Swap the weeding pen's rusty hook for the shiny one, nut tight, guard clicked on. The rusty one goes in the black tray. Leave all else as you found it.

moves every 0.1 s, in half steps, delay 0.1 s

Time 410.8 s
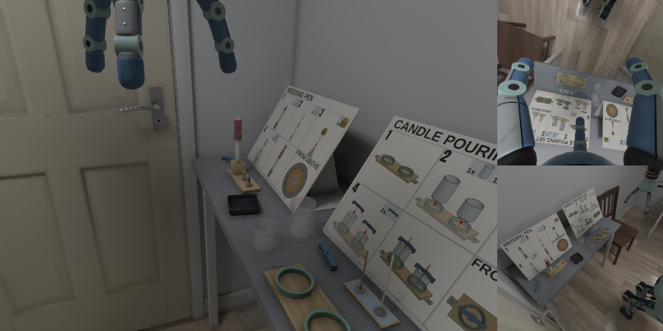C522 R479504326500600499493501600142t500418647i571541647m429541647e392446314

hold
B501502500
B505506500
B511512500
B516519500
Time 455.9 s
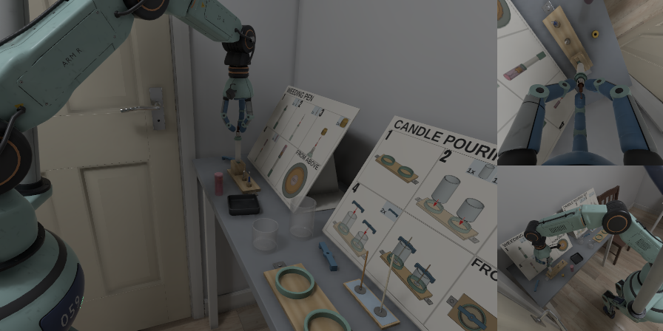C522 R495561480500600500426500568014t500485647i513508647m486508647e448477409

Rt500505500i496498500m505497500
Rt500505500i496498500m505497500
Rt500506500i496498500m505497500
Rt500501499i499499499m502499499
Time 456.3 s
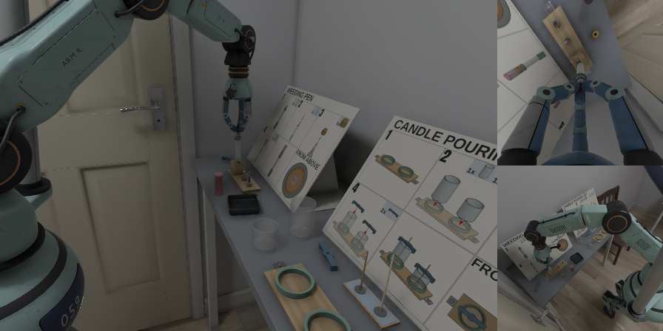C522 R495561480500600500426500568003t500491647i509506647m492504647e448477409

Rt500504497i495496496m506497496
Rt500507495i491494494m510495493
Rt500508496i490494494m510495494
R500496498t500506497i492496496m507496496
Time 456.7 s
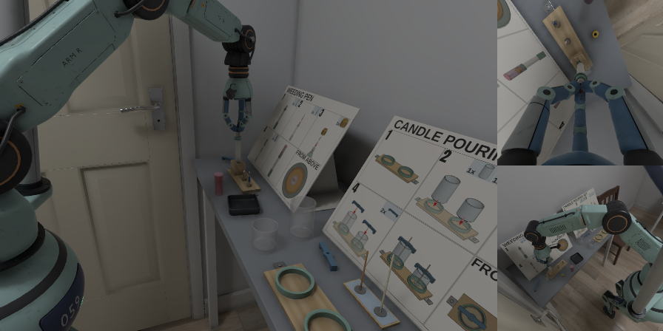C522 R495561480500600500426500568001t500492646i509505646m494504646e448477409

R500488498
R500478500
R500470502
R500470500
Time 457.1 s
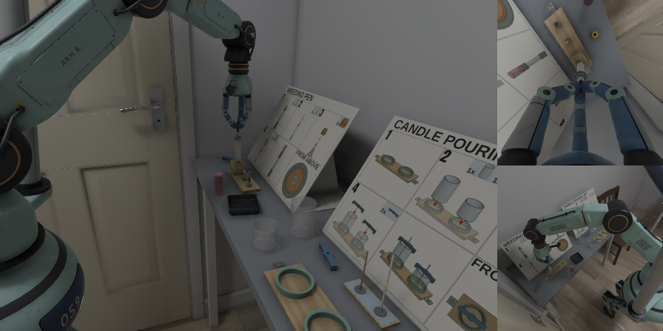C522 R495558480500600500426500568001t500492646i509505646m493504646e447476409

R500476500
R500482500
R500492500
hold
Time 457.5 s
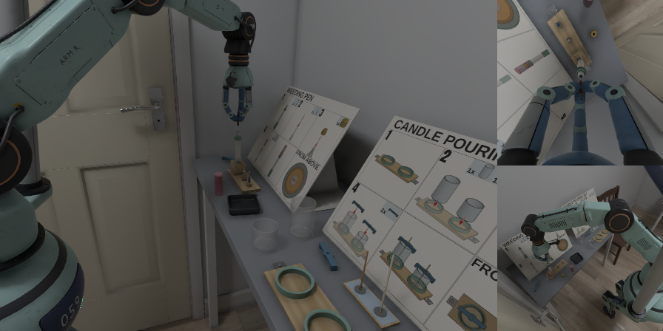C522 R495553480500600500427500568001t500492646i509505646m493504646e447475408

hold
R503500475498500502500
R505498447498502502500
R507500420498504500500
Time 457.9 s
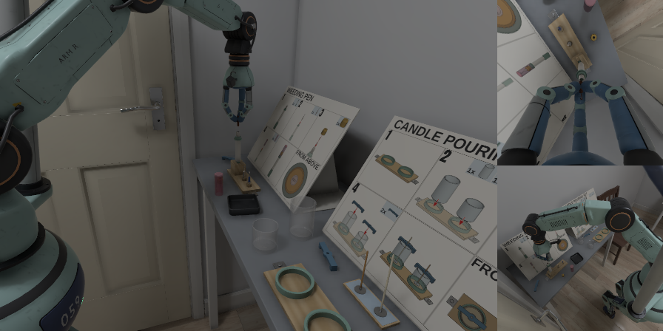C522 R496553476499600500427500568001t500492646i509505646m493504646e447474407

R507506406498504498500i492494495
R508514400492510497500
R507520402487516496500t500507496i491494494m508496495
R509526404485520494500i489494494m509495494
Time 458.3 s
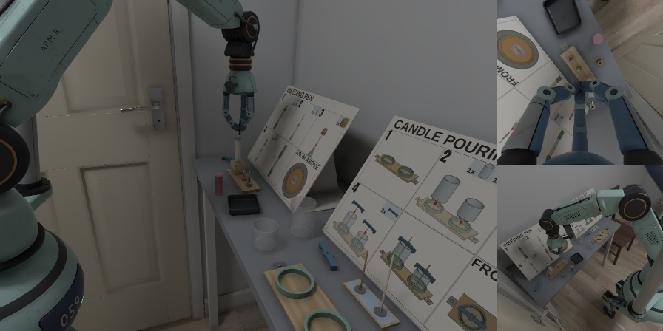C522 R497555456501600496431504572001t500492646i509505646m493504646e445465395

R509530404485520492500t500508496m510495494
R507534406485520492500
R508540410485520492500
R506558428487520492500
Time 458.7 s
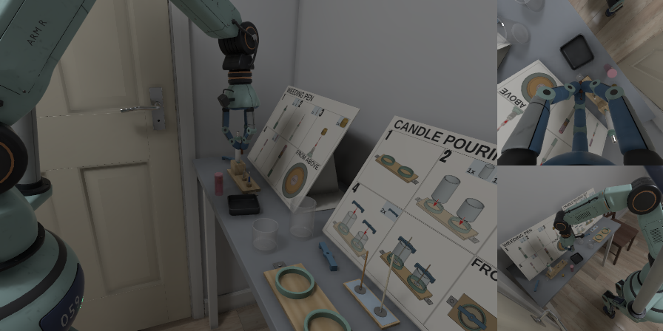C522 R499562435505599485443515581001t500492646i509505646m494503646e444460387

R505578449487520492500
R502584473486520490500
R499578494486518490500
R498558500486518490500
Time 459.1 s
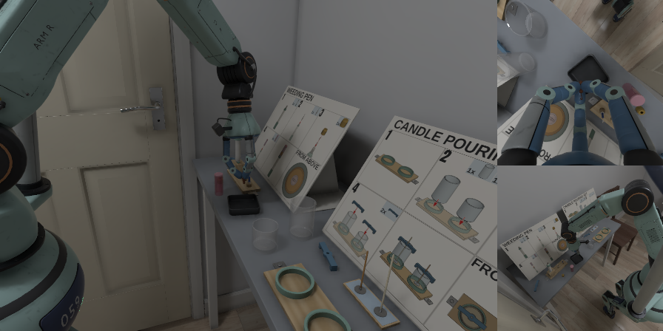C522 R500578425509596475457526586001t500492646i509505646m494503646e447463389

R500534502488518489500t501506497i491494495m508496496
R500516500493512493500t501505498i492495496m506497497
hold
hold
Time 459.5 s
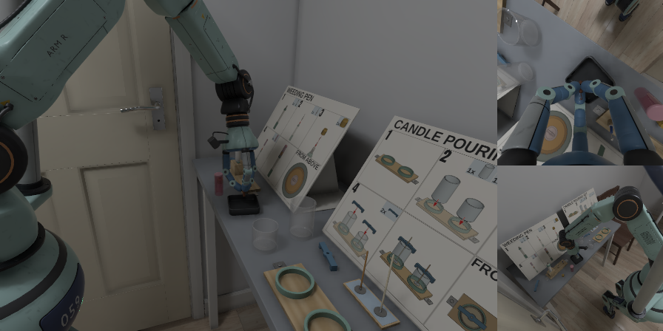C522 R500585425511594467468534588001t500492646i509505646m493504646e451469395

Rt501506497
R500502502
R502516500502498500500
R506530499
R508532499
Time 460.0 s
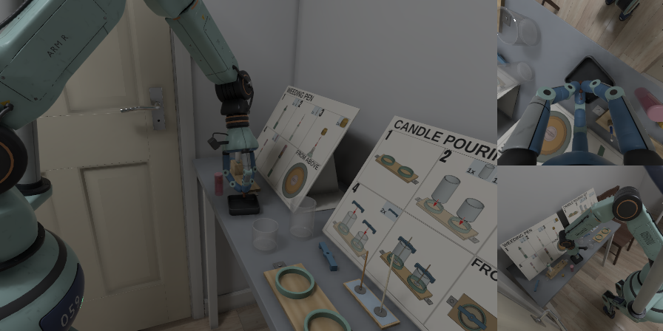C522 R500586425511594468468534588001t500492646i509505646m493504646e451469395

R506528499
R504522499
R502516500t501504498i494496496m505498497
R502508500t500501499i498499499m502499499
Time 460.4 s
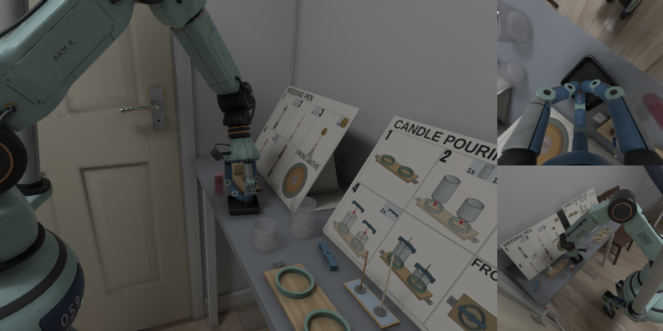C522 R502593425511594468467534588001t500492646i509505646m493504646e454472397

Rt500499500i501501500m499501500
R500500500t500497500i503502500m497502500
Rt500495500i504502500m496503500
Rt500491500i507504500m492504500
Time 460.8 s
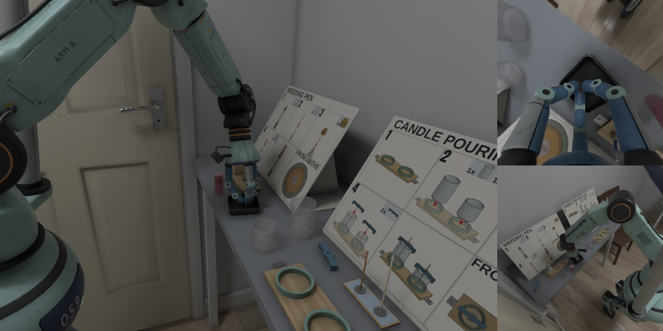C522 R502594425511594468467534588005t500490647i510506647m492505647e454473398

Rt500493500i504502500m494503500
Rt500496500
hold
hold
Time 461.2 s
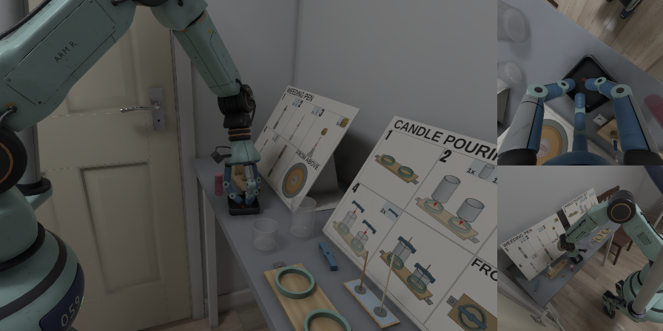C522 R502594425512594468467534588019t500482647i515509646m485508646e454473398

hold
R499472506506500501500
R495442511512500502500
R494416517519500505500
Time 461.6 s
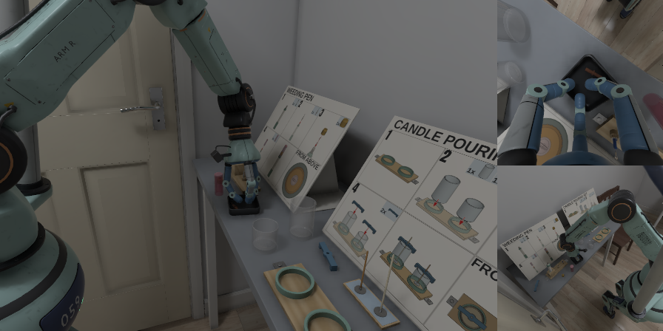C522 R502591426511595470467532589019t500482647i515509646m485509647e453471396

R494406529523500509500
R495418555526500511500
R499444581526500513500
R501472599524500511500
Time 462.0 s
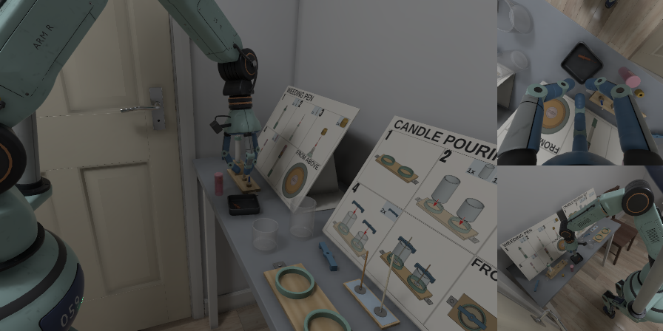C522 R500573433506599486466515593019t500482647i515509646m485508647e447463389

R503496607519498507500
R501514607511498505500
R502530601
R501558564
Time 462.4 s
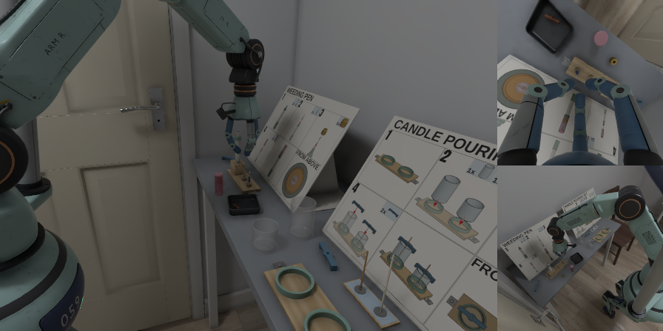C522 R500571456500600499465501594019t500482647i515509646m485508647e450469397

R502578530
R501566508
R500542500
R500520500
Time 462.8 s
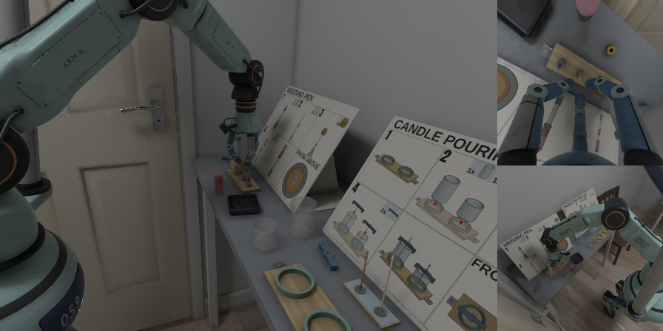C522 R501584465500600499465501594019t500482647i515509646m485509647e453478405

hold
hold
hold
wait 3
R497510496502502500500
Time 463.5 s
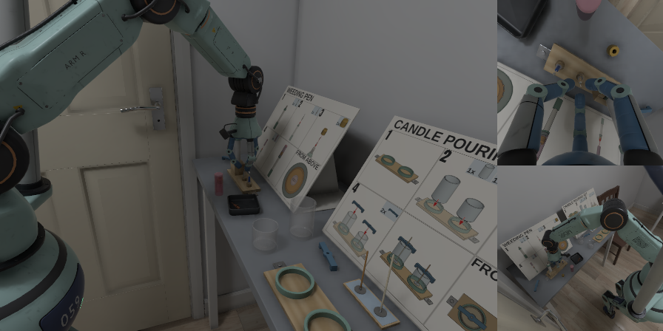C522 R501586465500600500465501594019t500482647i515509646m485509647e454479406

R497520494
R497524496
R500522500
R500516502
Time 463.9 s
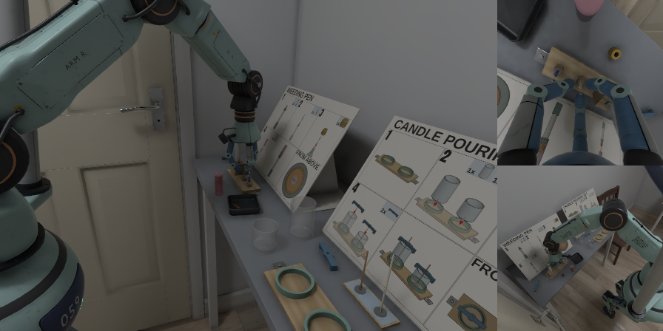C522 R500590464500600500466500594019t500482647i515509646m485509647e454480406

R500510500
hold
hold
Rt500505500i496498500m504498500
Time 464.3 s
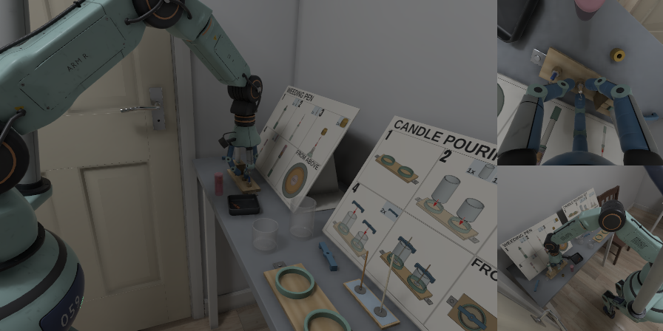C522 R500592464500600500466500594019t500482647i515509646m485509647e455481407

hold
Rt500505500i496498500m504498500
Rt500505500i496497500m505498500
Rt500505500i496497500m505498500
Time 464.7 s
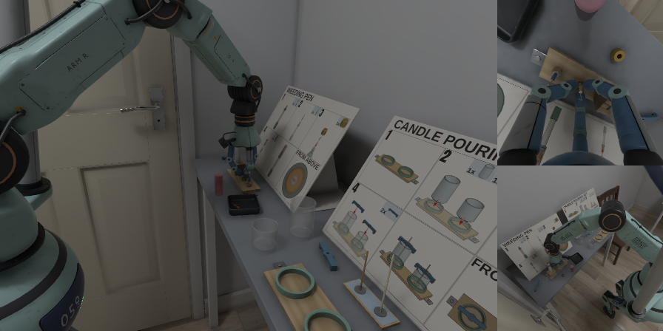C522 R500592464500600500466500594011t500487647i512507647m488507647e455481407

Rt500505500i496497500m505497500
Rt500505500i495498500m505497500
Rt500502499i497499498m503498498
Rt500504497i493496495m507496495
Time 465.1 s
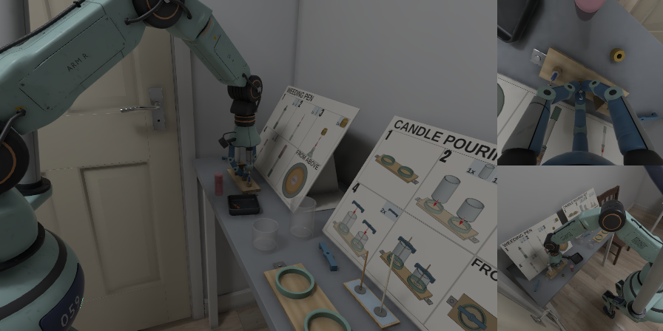C522 R500592464501600500466500594003t500491647i509505648m492505648e455481406

R500502500t500508495i490494493m511494492
R500500500i489494493m511493493
R500492500
R500484500m510494494
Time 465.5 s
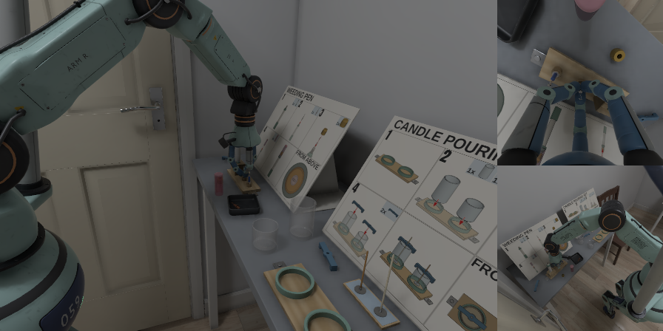C522 R500592464500600500466500594001t500492646i508504646m493504646e455481407

R500478500
R500474500
R500474500
R500478500
